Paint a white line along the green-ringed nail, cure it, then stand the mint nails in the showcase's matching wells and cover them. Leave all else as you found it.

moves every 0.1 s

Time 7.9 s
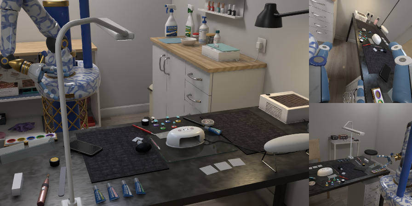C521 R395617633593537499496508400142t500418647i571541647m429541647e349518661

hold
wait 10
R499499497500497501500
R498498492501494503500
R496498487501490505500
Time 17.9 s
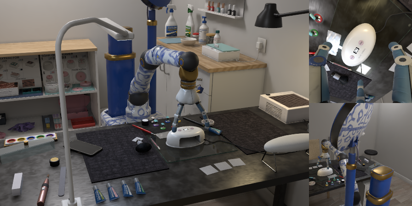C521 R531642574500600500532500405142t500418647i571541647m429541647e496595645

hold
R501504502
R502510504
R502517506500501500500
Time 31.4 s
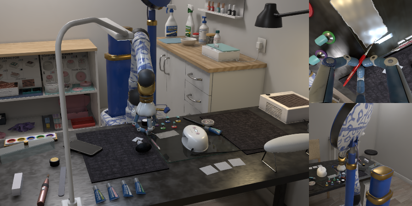C521 R491666602500600500430500428010t500486633i510507633m489507632e483576678

Ri496497500m504497500
Ri496497500m504497500
Ri496497500m504497500
Ri498498500m502498500
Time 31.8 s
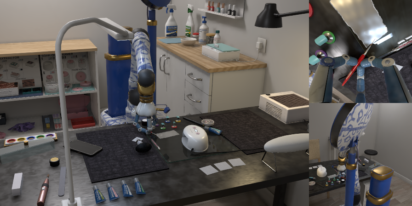C521 R491666602500600500430500428006t500483633i507505633m493504633e483576678

Rt500503498i497498497m502498497
Rt500505497i496497495m504498495
R500498500m504498496
R500494500t500505498i496497497
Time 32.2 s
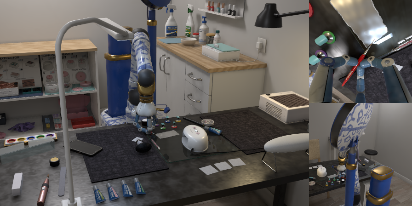C521 R491666602500600500430500428004t500484632i506504632m493504632e483576678

R500491500
R500489500
R500482500m504497497
R500476500
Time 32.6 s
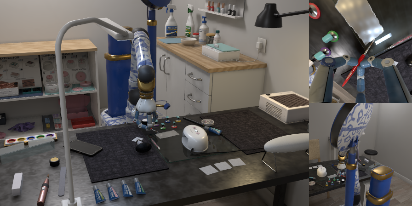C521 R491660602500600500430500428004t500485632i506504632m493505632e482576680

R500479500
R500485500
hold
R500498500
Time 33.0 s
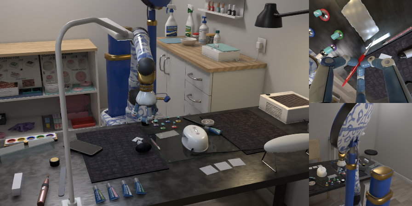C521 R491654602500600500430500428004t500485632i506504632m493504632e482575681

hold
hold
R501499500499496500500
R502498500498491501500
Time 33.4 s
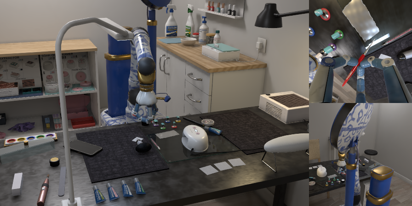C521 R491653602500600499433499425004t500485632i506504632m493504632e482575681

R505497501496483501500
R508496502494476501500
R509494502493472502500
R510494502492469502500
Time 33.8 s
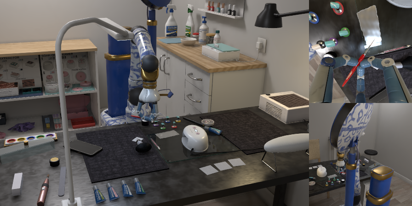C521 R494652602499600490465490407004t500485632i506504632m493504632e482574686

R510494502492468502500
R510494502492468502500
R510494502492468502500
R510494502492468503500
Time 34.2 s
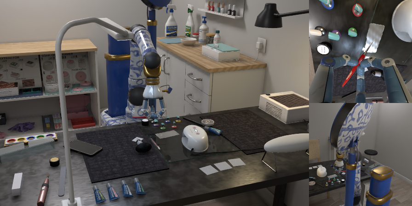C521 R498649603502598480506480402004t500485632i506504632m493504632e480574693

R510495502491468504500
R510496502491469505500
R510496502490470506500
R510496502489470507500
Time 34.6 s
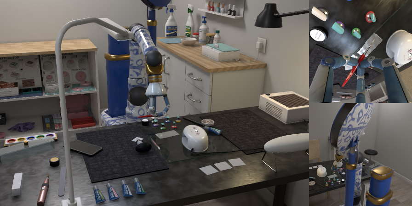C521 R504647603507594467556469423004t500485632i506504632m493504632e479573700

R509497503488470508500
R509498502487471510500
R510499502486472511500
R510499502486472511500e496502518
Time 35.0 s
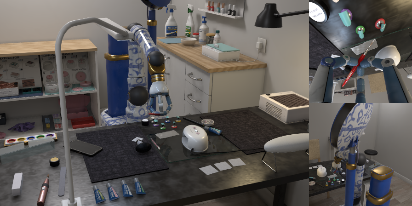C521 R507647604509589455584469456004t500485632i506504632m493504632e476574707

R509499503486473511500
R509499502485473511500
R509499502484473512500
R509500502485473512500
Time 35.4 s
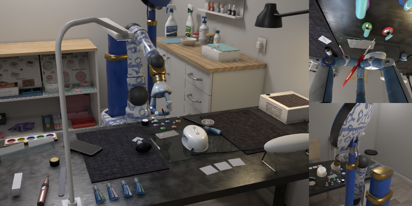C521 R511646604516580442598480500004t500485632i506504632m494504632e473575714

R509500502486475511500
R507500502488478509500
R505499502491484506500
R503500501494490504500
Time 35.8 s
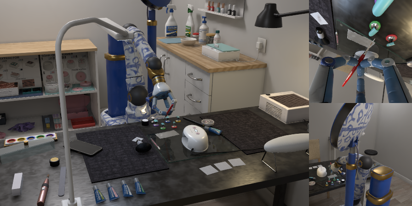C521 R515646605526571435594498535004t500485632i506504632m494504632e468576716

R502500500497495502500
hold
hold
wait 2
R498503501
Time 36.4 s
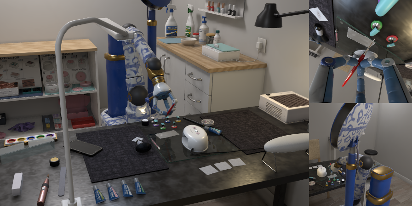C521 R515646605527571434593500537004t500485632i506504632m494504632e467576716

R497507502
R497508502
R498507501
R499506500
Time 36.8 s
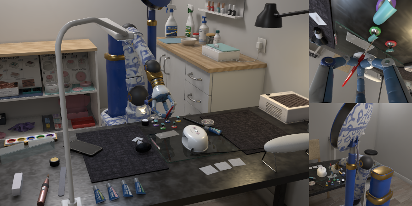C521 R514649605527570434593500537004t500485632i506504632m494504632e467576716

R500505500
hold
hold
R500500499
